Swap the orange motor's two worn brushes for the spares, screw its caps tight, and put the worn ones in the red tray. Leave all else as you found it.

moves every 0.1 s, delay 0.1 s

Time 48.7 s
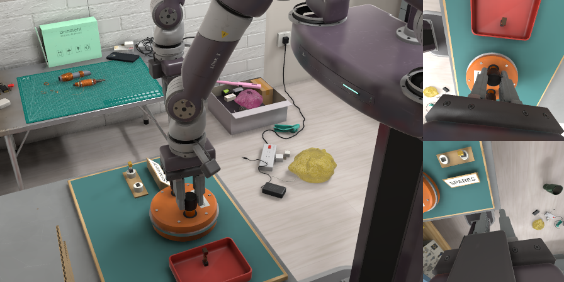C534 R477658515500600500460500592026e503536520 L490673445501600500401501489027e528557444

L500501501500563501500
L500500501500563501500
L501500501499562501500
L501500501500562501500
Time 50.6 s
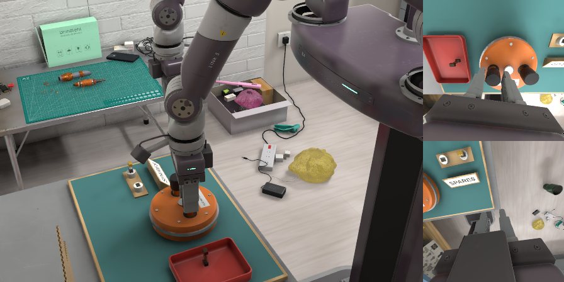C534 R477658516500600500460500592026e503536520 L489673445500600500478501597038e528557445

L501500500501457501500
L501500500500443501500
L502499500500439500500
L502500500500438500500
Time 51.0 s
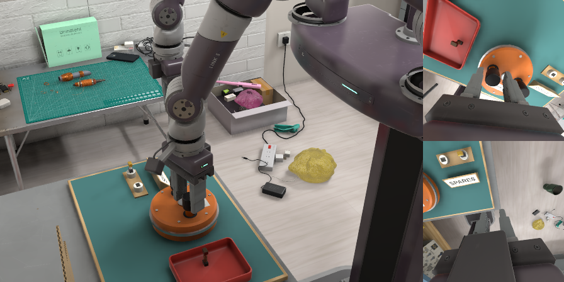C534 R477658516500600500460500592026e503536520 L490673445500600500418500557042e529557445

L501499500500439500500
L501499500501438500500
L501499500501439500500
L501500499500439500500
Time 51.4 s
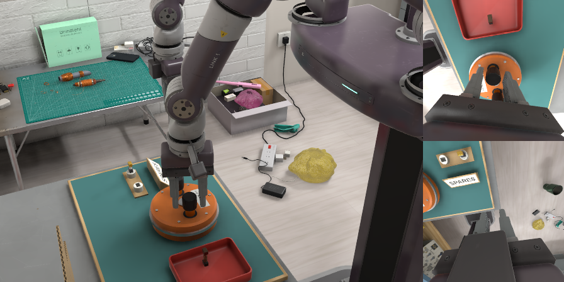C534 R477658516500600500460500592026e503536520 L490673445500600500404500472042e529557445

L501500500500438500500
L501499500500439500500
L501499500501439500500
L501499499501438500500
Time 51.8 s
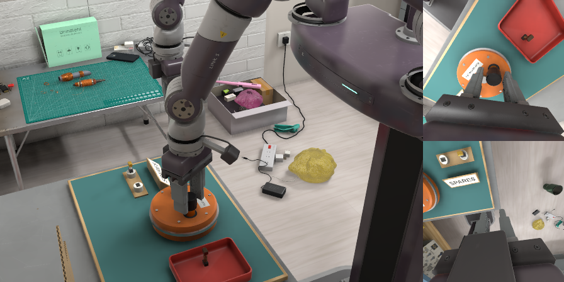C534 R477658516500600500460500592026e503536520 L489673446500600500463500407042e528557445

L501499499500439500500
L501499500500439500500
L501499500500439501500
L502499500500438501500
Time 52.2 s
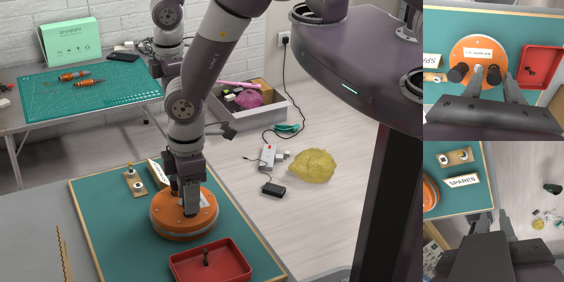C534 R477658516500600500460500592026e503536520 L489673445500600500550500413042e528557445

L502499500501439500500
L501499500501439500500
L501499499500438500500
L501499500500439500500
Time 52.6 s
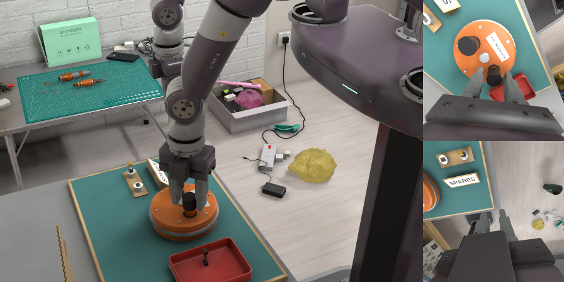C534 R477658516500600500460500592026e503536520 L489673445500600500599500485042e528557445

L501499500500439501500
L501499500500438501500
L501499500501439500500
L501500499501439500500
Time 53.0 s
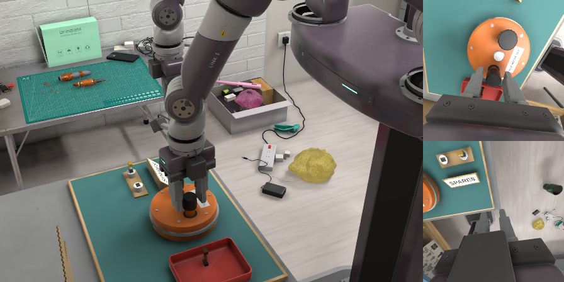C534 R477658516500600500460500592026e503536520 L489673446500600500574500568042e528557445

L501500499500441500460
L501499500500459500460
L501499500500482501490
L501499500500496501490
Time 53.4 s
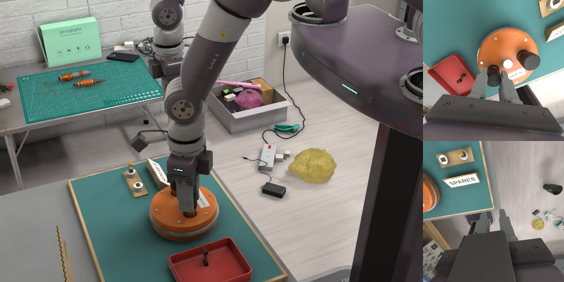C534 R477658515500600500460500592026e503536520 L489673445500600500523500597027e528557445

L501499500500502500490
L501499500500521500500
L501499500500544500500
L501499500500558500500
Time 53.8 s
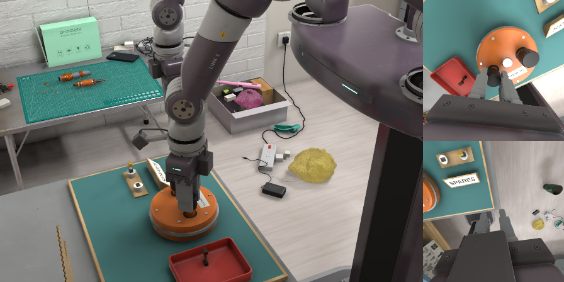C534 R477658516500600500460500592026e503536520 L489673445500600500551500586027e528557445

L501499500500561500500
L501499500500561500500
L501499500499562500500
L501499500499561500500
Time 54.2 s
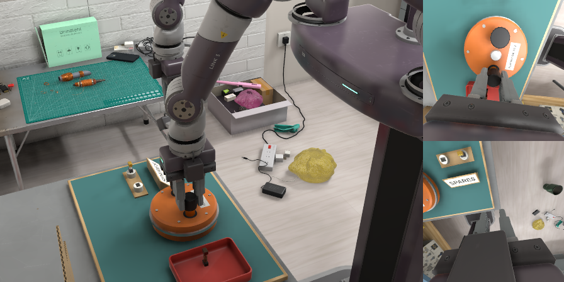C534 R477658516500600500460500592026e503536520 L490673445500600500599500513027e528557445

L500499500500561500500
L500499500500561500500
L500499500500562501500
L500499500500561500500
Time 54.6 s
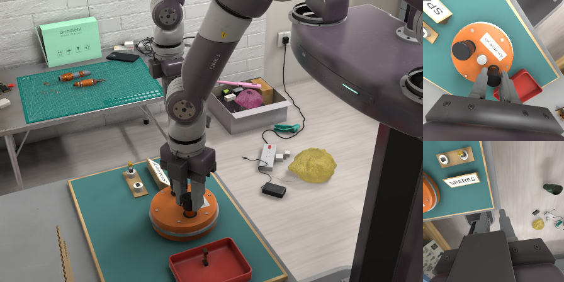C534 R477658515500600500460500592026e503536520 L490673445500600500572500431027e528557444

L500499500499561500500
L500499500499562501500
L499499500500561501500
L499499500500562501500
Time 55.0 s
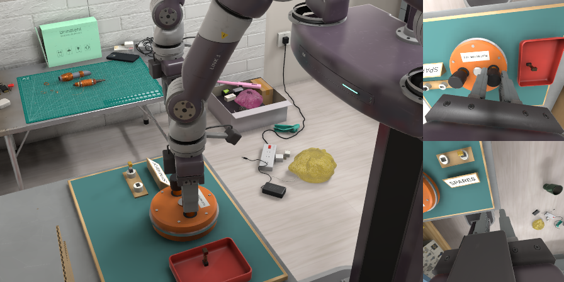C534 R477658515500600500460500592026e503536520 L490673445500600501491501400027e528557444

L499499500499562501500
L499499501499561501500
L500499501500561501500
L500499501500561501500
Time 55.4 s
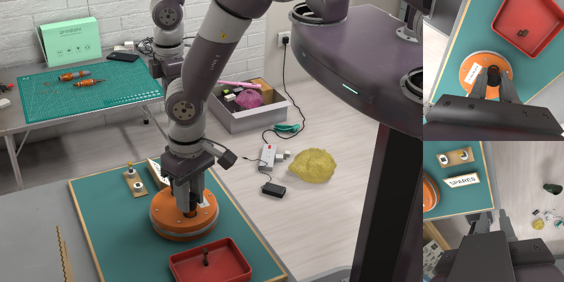C534 R477658515500600500460500592026e503536520 L490673445501600500417501445027e528557444

L500499501499562501500
L500499501500562501500
L500499501500561501500
L500499501500562501500
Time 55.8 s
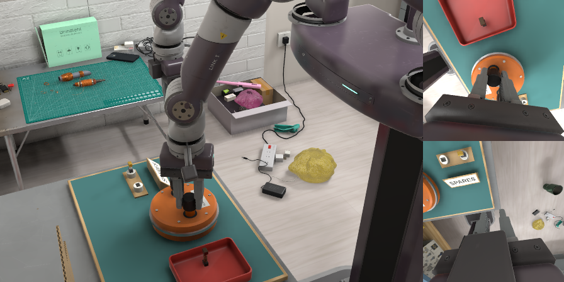C534 R477658515500600500460500592026e503536520 L490673445501600500405501531027e528557444

L500499501500562501500
L501499501500562501500
L501499501500560501500
L501499501500541500500
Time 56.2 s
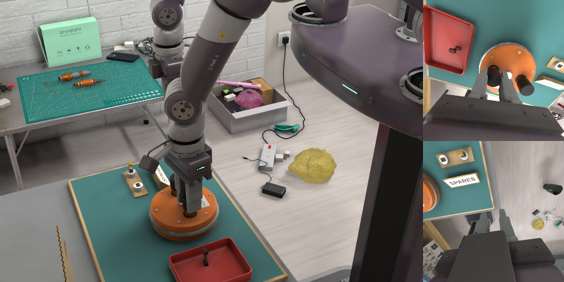C534 R477658515500600500460500592026e503536520 L490673445501600500465500594027e528557445

L501499501500518500500
hold
hold
L501499501500499501510
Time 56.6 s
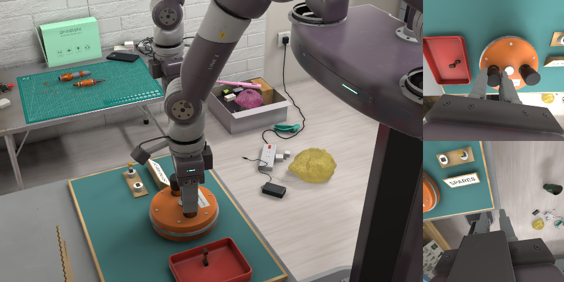C534 R477658515500600500460500592026e503536520 L489673445501600500481501598027e528557445

L501499501500499501509
L502499500501498500505
L502499499501480500500
L501499499500456500500
